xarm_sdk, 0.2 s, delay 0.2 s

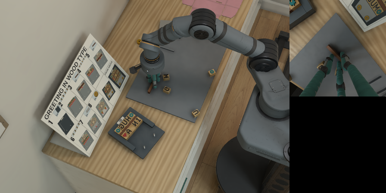R 576 4 30, -1 0 -100, 100 0 -1, 28. Base. Camera 142 825 1644, 24 -40 -88, -91 -41 -6
arm.set_servo_cartesian([575.7, 3.6, 29.9, -179.7, 0.0, 90.1])
arm.set_gripper_position(184)
base.move(0.0, 0.0, 0.0)

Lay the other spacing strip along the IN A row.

arm.set_servo_cartesian([575.4, 2.8, 28.2, -180.0, -0.4, 90.1])
arm.set_gripper_position(77)
base.move(0.0, 0.1, 0.0)
